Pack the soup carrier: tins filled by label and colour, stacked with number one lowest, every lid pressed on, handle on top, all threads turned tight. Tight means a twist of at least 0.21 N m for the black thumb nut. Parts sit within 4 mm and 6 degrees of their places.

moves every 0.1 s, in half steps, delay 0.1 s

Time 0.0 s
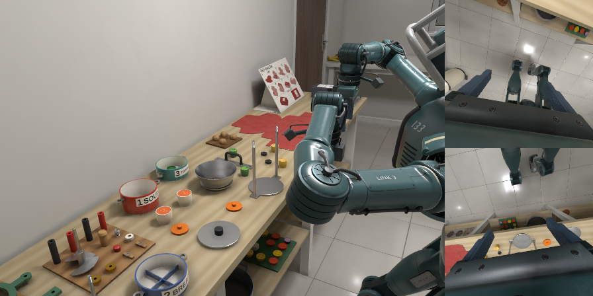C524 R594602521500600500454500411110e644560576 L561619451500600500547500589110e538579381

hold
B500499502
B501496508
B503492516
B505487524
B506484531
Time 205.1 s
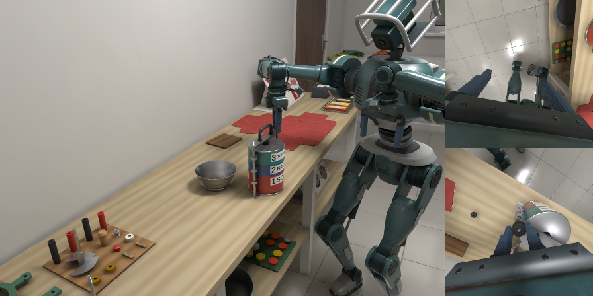C524 R548625580500600500509500400028e547583654 L623619522500600500445500583110e674579469

R500500500500618500500
R500500500500618500500
R500500500502618501500
R500500500502618501500e502490501
R500500500500620500500
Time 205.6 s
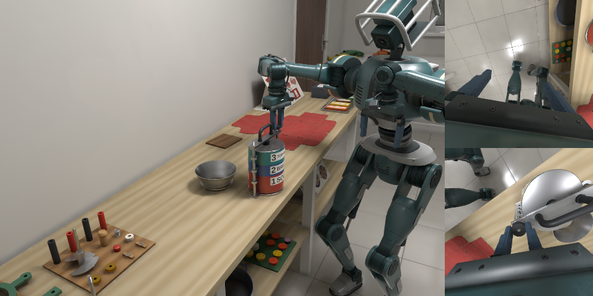C524 R548625580500600500417500445027e547581655 L623619522500600500445500583110e674579469

R500500500500620500500
R500500500500618500500e503486502
R500500500500620500500
R500500500502620501500
R500500500500618500500
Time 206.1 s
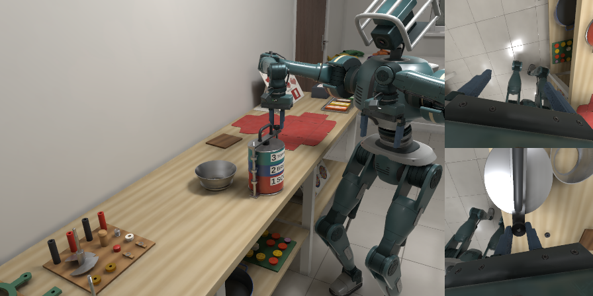C524 R548625580500600500413500550027e548578655 L623619522500600500445500583110e674579469

R500500500500616500500
R500500500500618500500e503486500
R500500500500620500500
R500500500502620501500
R500500500500618500500
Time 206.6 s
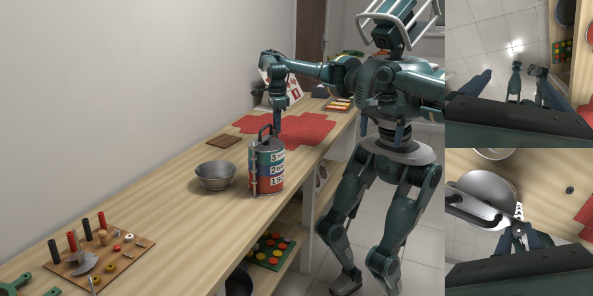C524 R548625580500600500504500600027e548575655 L623619522500600500445500583110e674578469

R500500500500618500500e504486501
R500500500500620500500
R500500500500612500500
R500500500500570500500
hold
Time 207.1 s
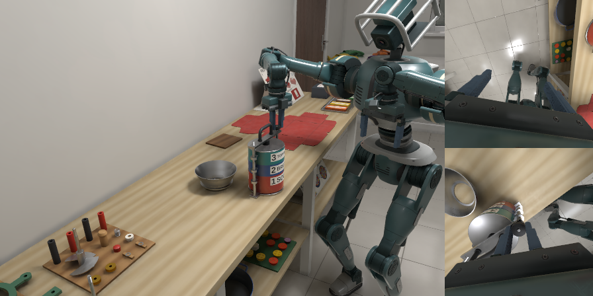C524 R548625580500600500589501545027e549573655 L623619522500600500445500583110e674579469

R500500500500504500500
hold
hold
R500500500500450500510
R500500500500402500509
R500502500500382500500e498506499
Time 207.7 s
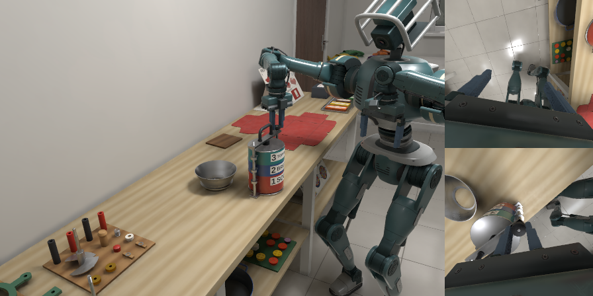C524 R548625580500600500584501555032e549573655 L623619522500600500445500583110e674579469

R500500500500382500500
R500500500500382500500
R500500500500382500500
R500500500500382500500
R500500500500382500500e498506499
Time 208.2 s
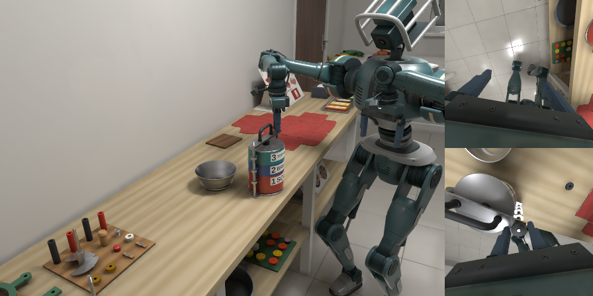C524 R548625580500600500490500599036e548576655 L623619522500600500445500583110e674579469

R500500500500382500500
R500500500500380500500
R500500500500380500500
R500500500500382500500
R500500500500382500500e500502497
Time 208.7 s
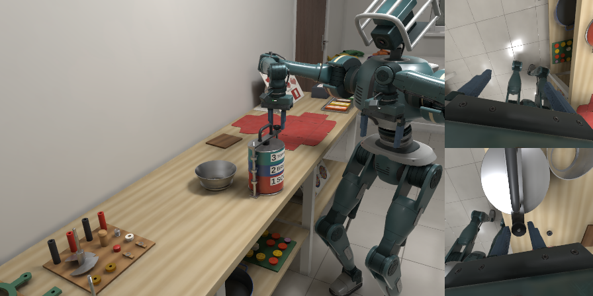C524 R548625580500600500407500536036e548579655 L623619522500600500445500583110e674579469

R500502500500382500500
R500500500500382500500
R500500500501382498500
R500500500501382498500
R500500500500382500500e499506502
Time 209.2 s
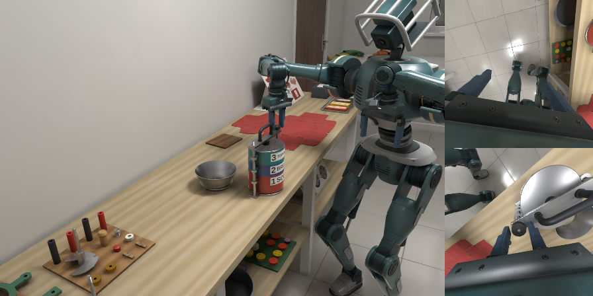C524 R548625580500600500425500434036e547581654 L623619522500600500445500583110e674579469

R500500500498382499500
R500500500498386499500
R500500500500406500500
R500500500500438500488
R500500500500488500500
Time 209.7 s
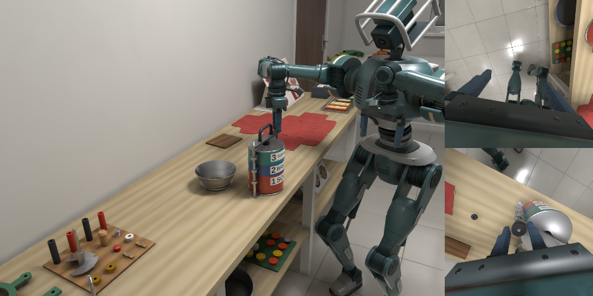C524 R548625580500600500518500402036e547583654 L623619522500600500445500583110e674579469

R500500500500536500500e502490501
R500500500500578500500
R500500500502606501500
R500500500502618501495
R500500500500618500500
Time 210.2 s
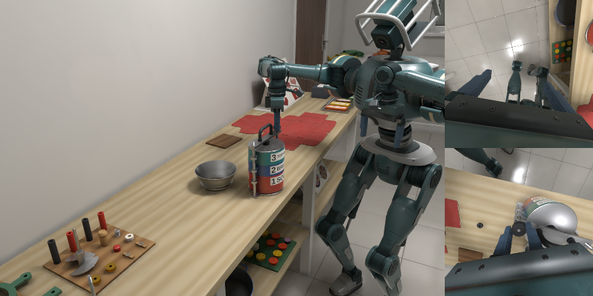C524 R548625580500600500478500402029e547582654 L623619522500600500445500583110e674579469

R500500500500618500500e502490504
R500500500500620500500
R500500500500618500500
R500500500500618500500e503486500
R500500500500618500500
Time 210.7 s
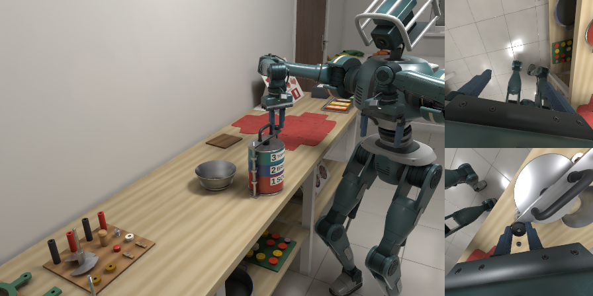C524 R548625580500600500403500475028e547580655 L623619522500600500445500583110e674579469

R500500500500618500500
R500500500500618500500
R500500500502618501500
R500500500502618501500e503486500
R500500500500618500500
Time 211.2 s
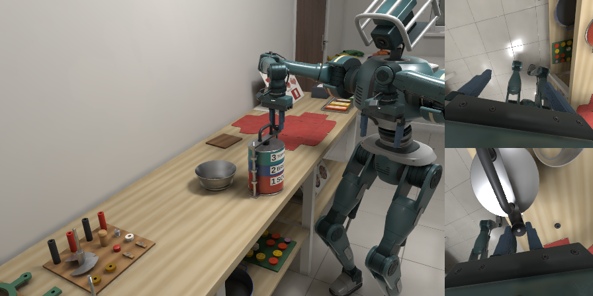C524 R548625580500600500442500582028e548577655 L623619522500600500445500583110e674579469

R500500500500618500500
R500500500500620500500
R500500500502620501500e503486500
R500500500500618500500
R500500500500620500500
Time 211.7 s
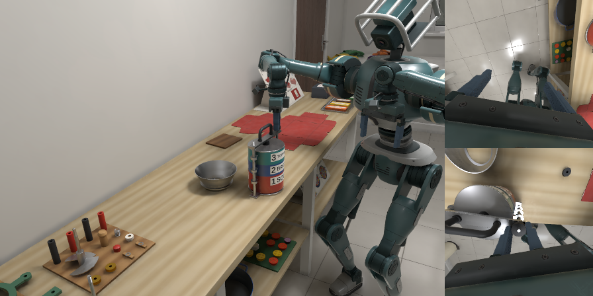C524 R548625580500600500546500589028e549574655 L623619522500600500445500583110e674579469

R500500500501610498500e503486500
R500500500500570500500
R500500500500526500500
hold
hold
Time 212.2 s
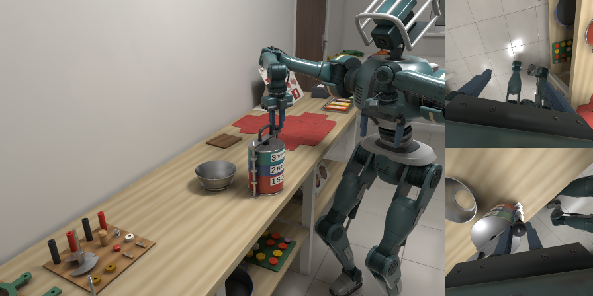C524 R548625580500600500590500543028e549572655 L623619522500600500445500583110e674579469

R500500500500450500510
R500500500500402500508
R500500500500384500500
R500500500500382500500
R500500500500382500500
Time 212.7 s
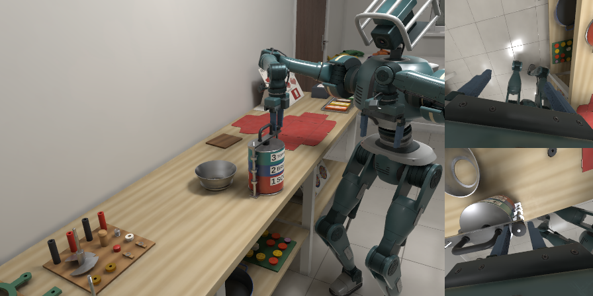C524 R548625580500600500553500585036e549574655 L623619522500600500445500583110e674579469

R500500500500382500500e500502497
R500502500500382500500
R500500500500380500500
R500500500500382500500
R500500500500382500500
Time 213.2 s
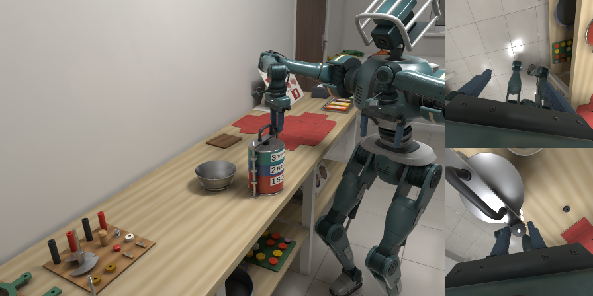C524 R548625580500600500439500579036e548577655 L623619522500600500445500583110e674579469

R500500500501382498500
R500500500501382498500e499504502
R500500500498382499500
R500500500498380499500
R500500500500382500500
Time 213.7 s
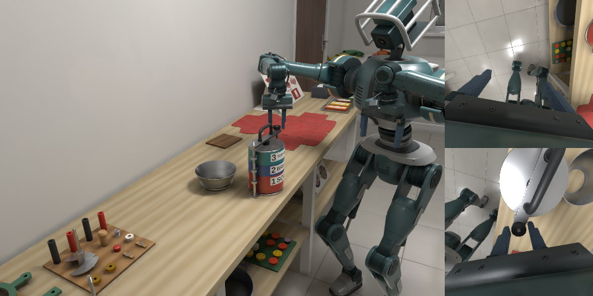C524 R548625580500600500400500493036e547579655 L623619522500600500445500583110e674579469

R500500500500382500500
R502500501500382500500e500502500
R500500500500382500500
R500500500500382500500
R500500500501386498500
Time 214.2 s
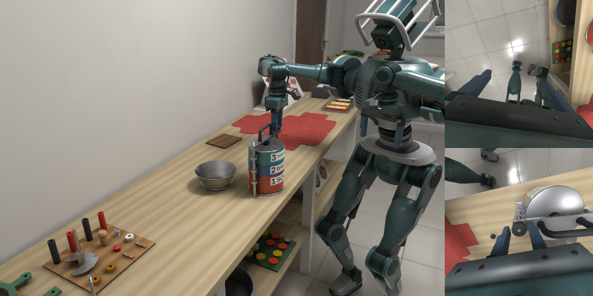C524 R548625580500600500461500408036e547581654 L623619522500600500445500583110e674579469

R500500500501408498500
R500500500498438499487
R500500500500488500500
R500500500500536500500e502492501
R500500500500578500500
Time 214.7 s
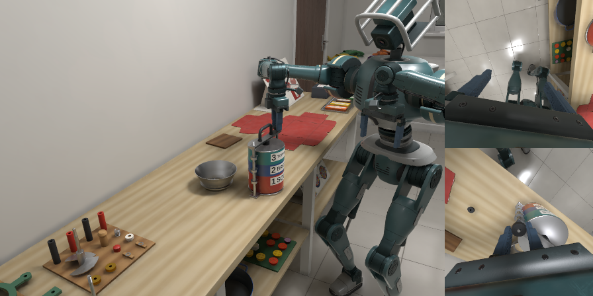C524 R548625580500600500525500403029e547583654 L623619522500600500445500583110e674579469

R500500500500606500500
R500500500502618501500
R500500500502618501500e502488501
R500500500500618500500
R500500500500618500500
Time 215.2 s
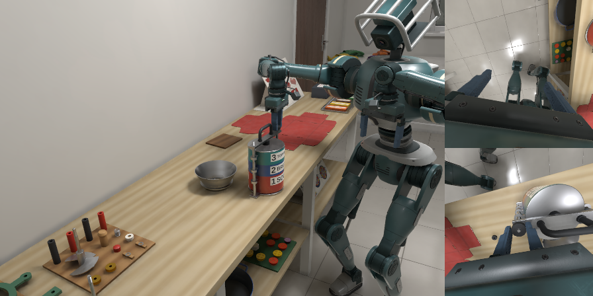C524 R548625580500600500438500421029e547581654 L623619522500600500445500583110e674579469

R500500500502618501500
R500500500502618501500e502488501
R500500500500618500500
R500500500500620500500
R500500500502618501500
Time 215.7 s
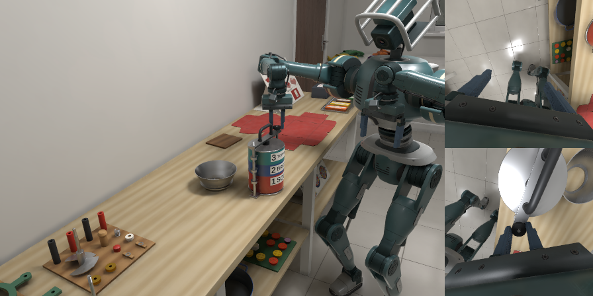C524 R548625580500600500402500519029e548579655 L623619522500600500445500583110e674579469

R502500501502618501500e503486502
R502500501502618501500
R502500501502618501500
R502500501502618501500
R502500501502620501500e503486500
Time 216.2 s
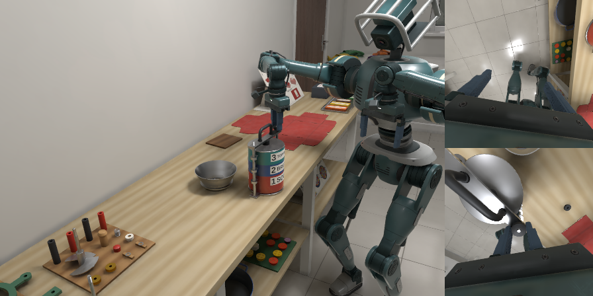C524 R548625580500600500472500596029e548577655 L623619522500600500445500583110e674579469

R502500501500618500500
R500500500500618500500
R500500500500618500500
R500500500500612500500e504486498
R500500500500570500500
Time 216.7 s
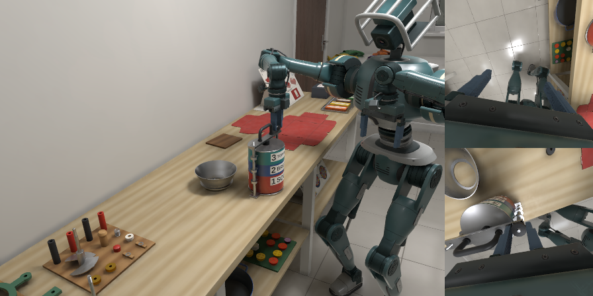C524 R548625580500600500572500569029e549574655 L623619522500600500445500583110e674579469

R500500500501526498500
hold
R500500500500500500500
hold
hold
R500500500500452500510
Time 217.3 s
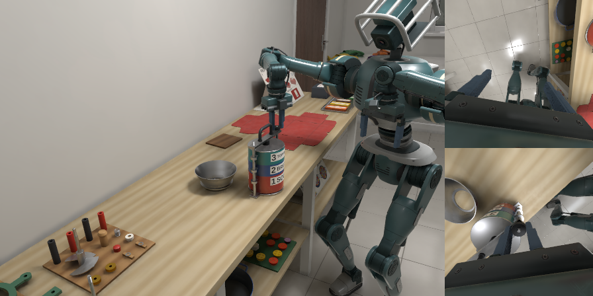C524 R548625580500600500590500543029e549573655 L623619522500600500445500583110e674579469

R500500500500402500508
R500500500500382500500
R500500500500382500500
R500500500500382500500e498506499
R500500500500382500500
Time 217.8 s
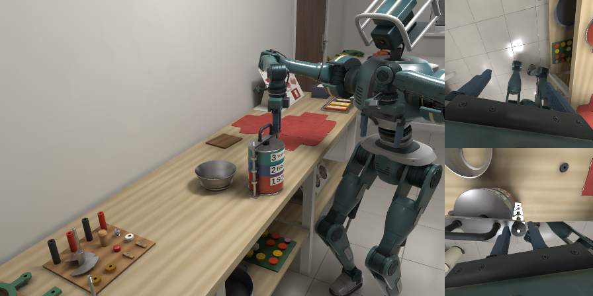C524 R548625580500600500512500599037e548576655 L623619522500600500445500583110e674579469

R500500500500382500500
R500502500498380499500
R500500500498380499500e498508499
R500500500500382500500
R501500498500382500500
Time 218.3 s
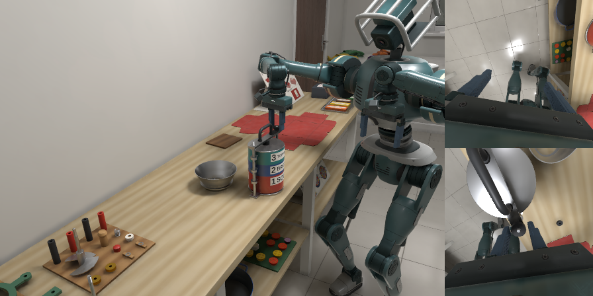C524 R548625580500600500417500556037e548578655 L623619522500600500445500583110e674579469

R501500498500382500500
R500500500500382500500e500502497
R500500500500380500500
R500500500500382500500
R500500500501382498500
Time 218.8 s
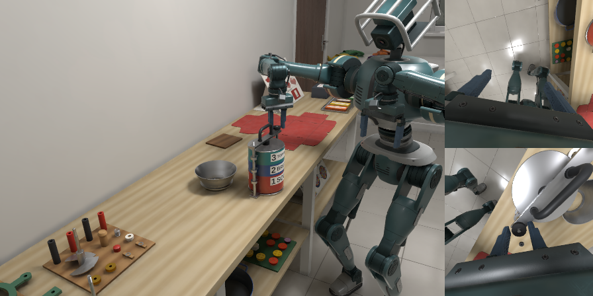C524 R548626580499600500412500452037e547580654 L623619522500600500445500583110e674579469

R500500500500382497500
R500500500498382499500e500502500
R499500502500382500500
R500500500500386500500
R500500500500406500500
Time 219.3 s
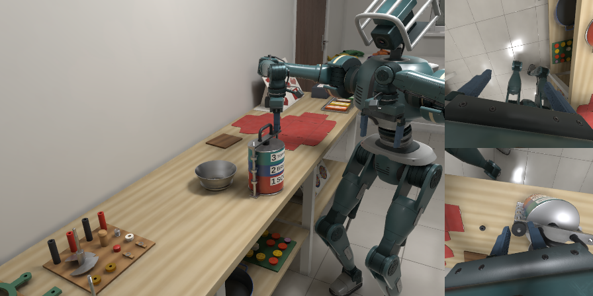C524 R548625580500600500492500400037e547582654 L623619522500600500445500583110e674579469

R500500500500438500487
R500500500500488500500
R500500500500536500500
R500500500500578500500
R500500500500606500500e502490501
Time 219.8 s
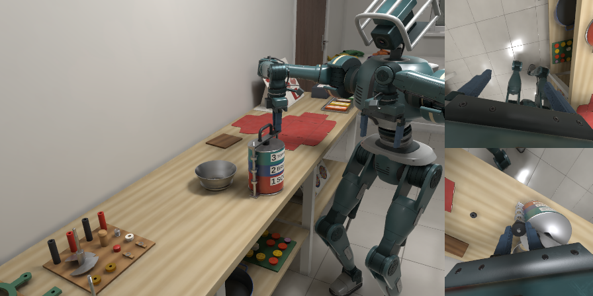C524 R548625580500600500499500400027e547583654 L623619522500600500445500583110e674579469

R500500500500618500500
R500500500500618500500
R500500500502618501500e502490501
R500500500502618501500
R500500500500618500500
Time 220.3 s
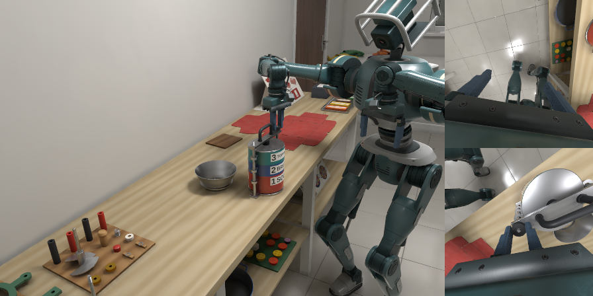C524 R548625580500600500416500445027e547581654 L623619522500600500445500583110e674579469

R500500500500620500500
R500500500500620500500e503486500
R500502500502618501500
R500502500502618501500
R500502500500618500500
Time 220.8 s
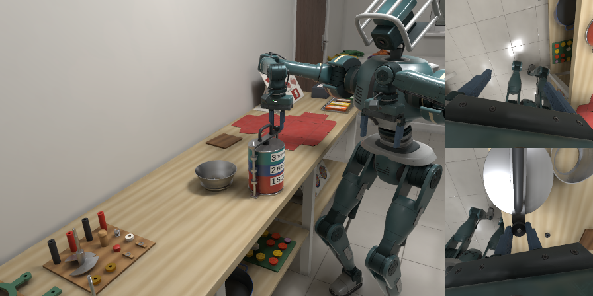C524 R548626580500600500413500549027e548578655 L623619522500600500445500583110e674579469

R500502500500620500500e503486502
R500502500502618501500
R500502500502618501500
R500502500502620501500
R500502500500620500500
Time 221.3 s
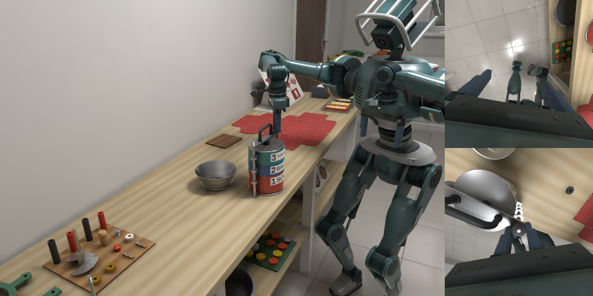C524 R548626580500600500504500600027e548576655 L623619522500600500445500583110e674579469

R500502500502618501500
R500502500502616501500e504482498
R500502500500612500500
R500500500500572500500
R500500500500526500500
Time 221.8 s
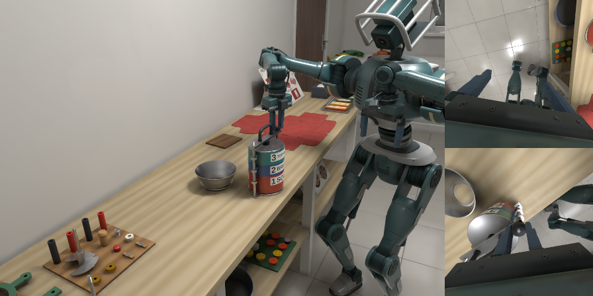C524 R548626580500600500589500545027e549573655 L623619522500600500445500583110e674579469

hold
hold
R500500500500452500510
R500500500500406500509
R500500500500388500500
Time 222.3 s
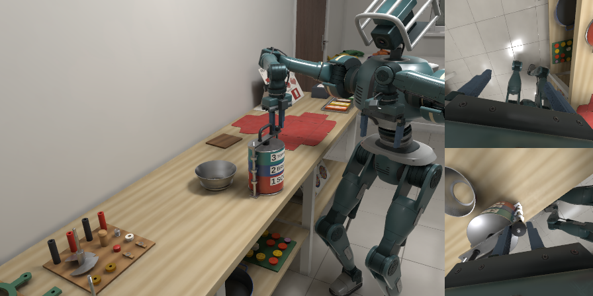C524 R548626580500600500571500571036e549574655 L623619522500600500445500583110e674579469

R500500500500386500500
R500502500500384500500e498506499
R500500500498386499500
R500500500498386499500
R500500500500386500500
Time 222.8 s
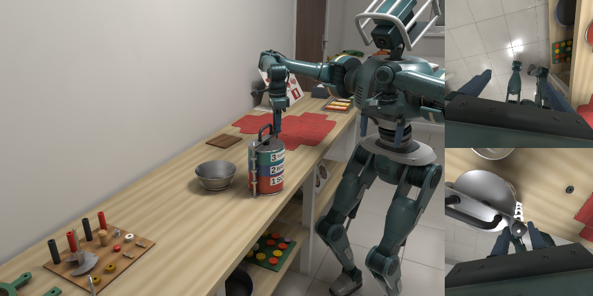C524 R548626580500600500484500599036e548576655 L623619522500600500445500583110e674579469

R500500500500384500500
R500500500500384500500e500502497
R500500500500386500500
R501500498500386500500
R501500498500384500500
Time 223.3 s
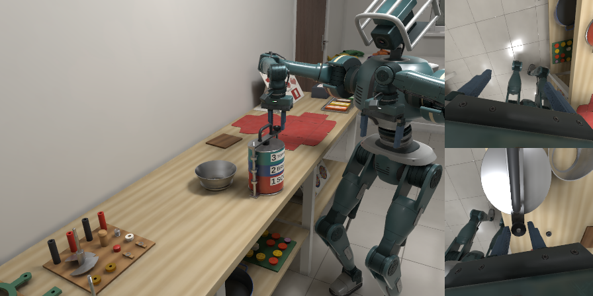C524 R548626580500600500406500534036e548578655 L623619522500600500445500583110e674579469

R500500500500384500500
R499500502501386498500
R500500500500386497500e500502500
R500500500498386499500
R500500500500386500500
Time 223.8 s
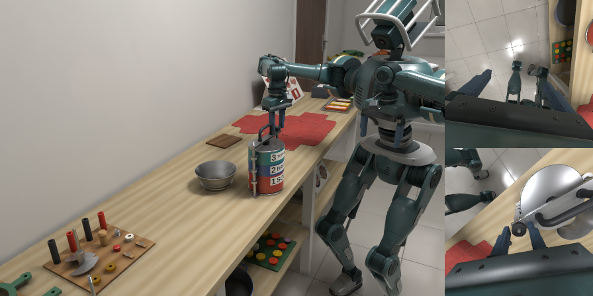C524 R548626580500600500432500427036e547581655 L623619522500600500445500583110e674579469

R500500500500386500500
R500500500500386500500
R500500500500384500500
R500500500500386500500e500502497
R500500500501386498500
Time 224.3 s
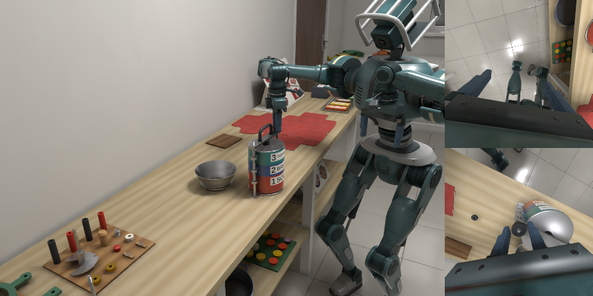C524 R548626580500600500521500402036e547583654 L623619522500600500445500583110e674579469

R500500500501390498500
R500502500500410500500
R500500500500440500485
R500500500500488500500
R500500500500534500500
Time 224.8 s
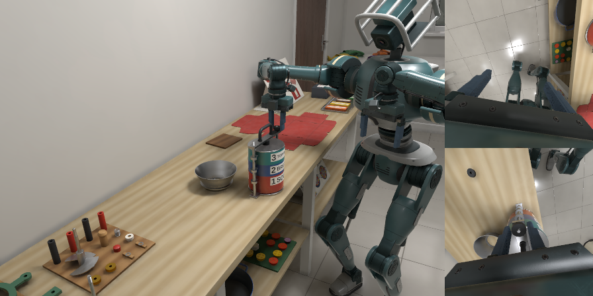C524 R548626580500600500583500444030e547585654 L623619522500600500445500583110e674579469

R500500500500576500500e502488501
R500500500500600500500
R500500500500610500492
R500500500500610500500
R500500500500612500500
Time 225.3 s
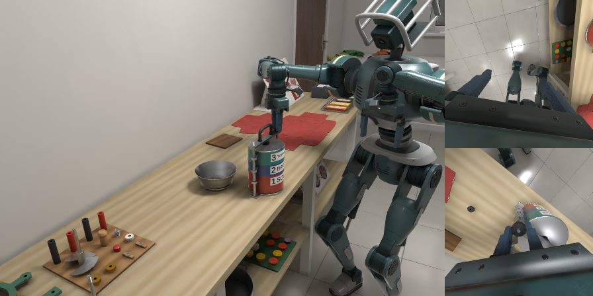C524 R548626580500600500509500400029e547583654 L623619522500600500445500583110e674579469

R500500500502612501500e502490501
R500500500502610501500
R500500500502610501500
R500500500500612500500
R500500500500612500500e502490501
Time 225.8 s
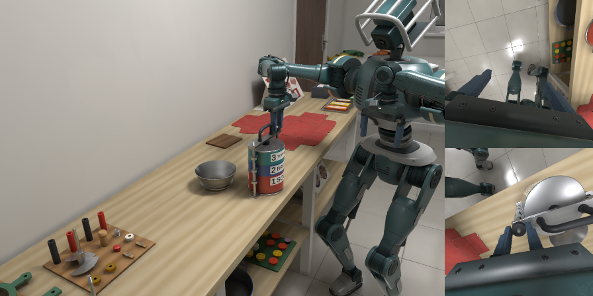C524 R548626580500600500419500441029e547581654 L623619522500600500445500583110e674579469

R500500500502612501500
R500500500502606501500
R500500500500586500500
R500500500500564500500
R500500500500554500500e502492501
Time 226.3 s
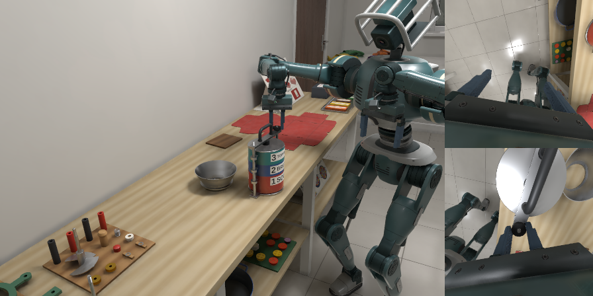C524 R548626580500600500403500522029e547580655 L623619522500600500445500583110e674579469

R500500500502552501500
R500500500502552501500
R500500500500552500500
R500500500500552500500
R500500500500552500500
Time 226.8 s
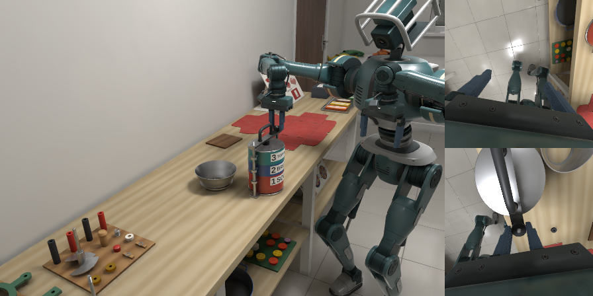C524 R548626580500600500420500560029e548579655 L623619522500600500445500583110e674579469

R500500500502540501500
R500500500502526501500
R500500500500518500500
R500500500500518500500e502492504
R500500500500518500500
